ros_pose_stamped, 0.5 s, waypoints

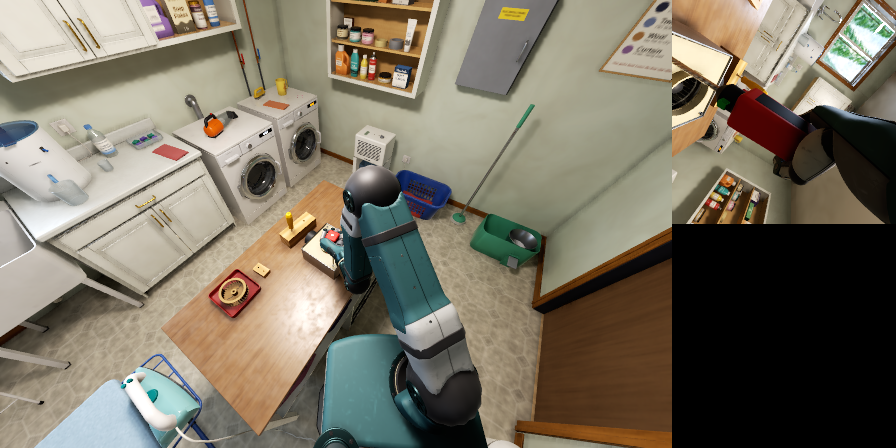R 529 211 286, 98 -16 -15, 17 98 6, 0, tips 14 39 118, 24 48 110, 5 39 98. Base. Camera 16 178 955, 63 4 -78, 6 -100 0
pose: {position: {x: 0.5290, y: 0.2107, z: 0.2862}, orientation: {x: 0.086, y: 0.752, z: -0.033, w: 0.652}}
gripper: {position: 0.0000}
thumb: {thumb_x: 0.0144, thumb_y: 0.0387, thumb_z: 0.1182}
index: {index_x: 0.0236, index_y: 0.0480, index_z: 0.1105}
middle: {middle_x: 0.0047, middle_y: 0.0391, middle_z: 0.0978}
base: {forward: 0.0000, left: 0.0000, turn_left: 0.000}

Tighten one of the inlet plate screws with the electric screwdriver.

pose: {position: {x: 0.5280, y: 0.2108, z: 0.2888}, orientation: {x: 0.085, y: 0.754, z: -0.034, w: 0.651}}
thumb: {thumb_x: 0.0204, thumb_y: 0.0692, thumb_z: 0.1045}
index: {index_x: 0.0200, index_y: 0.0408, index_z: 0.1062}
middle: {middle_x: 0.0042, middle_y: 0.0283, middle_z: 0.0840}
